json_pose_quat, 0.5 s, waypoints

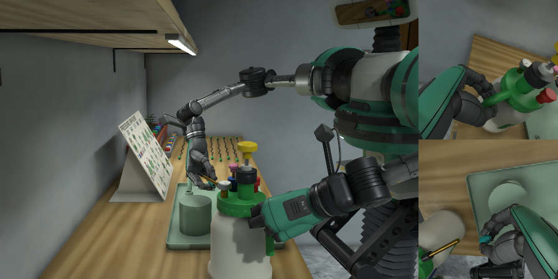R 445 -96 163, -45 81 -38, 33 -24 -91, 9, tips 16 36 124, 23 61 125, 6 59 125, -10 43 56, -22 42 51. L 389 198 179, -2 -82 -57, -98 -10 17, 12, tips 15 -33 124, 24 -60 125, 7 -59 125, -10 -42 56, -22 -42 51. Base. Camera 622 859 474, -17 -96 -20, -98 17 1
{"right": {"position": [0.445, -0.096, 0.163], "rotation": [0.550, -0.782, -0.277, 0.095], "gripper": 0.009, "thumb": [0.016, 0.036, 0.124], "index": [0.023, 0.061, 0.125], "middle": [0.006, 0.059, 0.125], "ring": [-0.010, 0.043, 0.056], "little": [-0.022, 0.042, 0.051]}, "left": {"position": [0.389, 0.198, 0.179], "rotation": [0.362, 0.682, -0.567, 0.288], "gripper": 0.012, "thumb": [0.015, -0.033, 0.124], "index": [0.024, -0.060, 0.125], "middle": [0.007, -0.059, 0.125], "ring": [-0.010, -0.042, 0.056], "little": [-0.022, -0.042, 0.051]}, "base": [0.000, 0.000, 0.000]}

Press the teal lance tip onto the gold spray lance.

{"right": {"position": [0.485, -0.099, 0.185], "rotation": [0.673, -0.716, -0.147, 0.116], "gripper": 0.000, "thumb": [0.016, 0.048, 0.120], "index": [0.022, 0.052, 0.122], "middle": [0.006, 0.054, 0.123], "ring": [-0.011, 0.042, 0.057], "little": [-0.021, 0.041, 0.052]}, "left": {"rotation": [0.363, 0.681, -0.567, 0.287], "gripper": 0.000, "thumb": [0.017, -0.046, 0.120], "index": [0.022, -0.053, 0.122], "middle": [0.006, -0.053, 0.122], "little": [-0.021, -0.042, 0.051]}}
